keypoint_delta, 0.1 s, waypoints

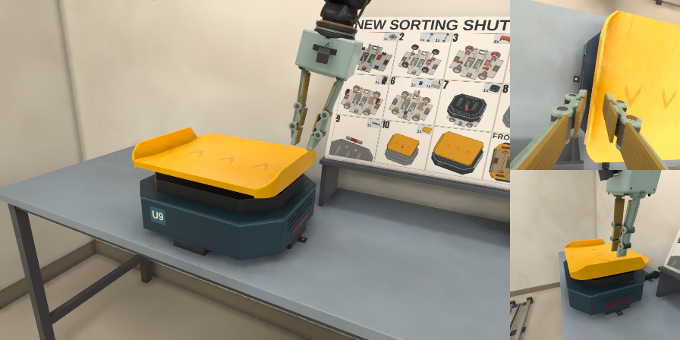R 129 218 834, -17 98 10, -87 -20 46, 30. Base. Camera 510, 1 34 94, 100 -3 0

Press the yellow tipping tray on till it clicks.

R466438465545505475477499511 B500500500
